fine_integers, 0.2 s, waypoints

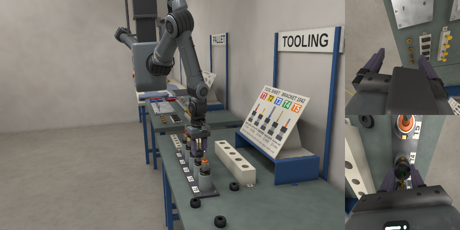R 158 -518 964, 0 0 -100, -98 -22 0, 40. L 100 581 1108, 0 0 -100, 91 -41 0, 94. Base. Camera -149 -1667 1446, 16 96 -25, 98 -18 -5
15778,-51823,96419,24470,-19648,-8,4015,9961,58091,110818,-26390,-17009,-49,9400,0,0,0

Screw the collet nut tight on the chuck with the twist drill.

15758,-51829,96419,20584,-23690,-17,27,9966,58090,110820,-26391,-17008,-49,9400,5,-5,-1
